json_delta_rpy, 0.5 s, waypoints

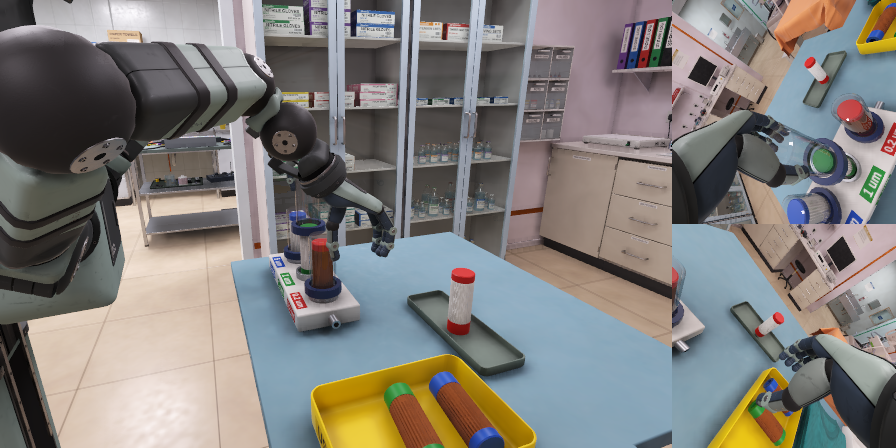R 475 -270 222, 1 0 -100, 100 -3 1, 53, tips 13 6 105, 17 72 105, 3 72 106, -10 73 102. L 503 36 254, -1 1 -100, -92 38 1, 47, tips 13 -10 105, 18 -70 105, 4 -71 105, -10 -64 102. Base. Camera 239 -758 438, 37 88 -31, 92 -39 -1

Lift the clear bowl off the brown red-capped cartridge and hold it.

{"right": {"position": {"x": -0.6, "y": 0.4, "z": -0.5}, "grip": 0.67, "thumb": {"thumb_x": 0.0, "thumb_y": 0.2, "thumb_z": -0.1}, "index": {"index_x": -0.3, "index_y": 0.2, "index_z": 0.0}, "middle": {"middle_x": 0.0, "middle_y": -0.1, "middle_z": 0.0}, "ring": {"ring_x": 0.0, "ring_y": -0.3, "ring_z": 0.0}}, "left": {"position": {"x": -0.6, "y": -0.5, "z": -24.4}, "rotation": {"roll": -0.1, "pitch": -0.1, "yaw": 0.0}, "grip": 0.40, "thumb": {"thumb_x": 0.8, "thumb_y": -28.6, "thumb_z": -7.0}, "index": {"index_x": -0.8, "index_y": 17.6, "index_z": -2.7}, "middle": {"middle_x": 1.2, "middle_y": 11.9, "middle_z": -1.9}, "ring": {"ring_x": 0.9, "ring_y": 1.2, "ring_z": -0.2}}}
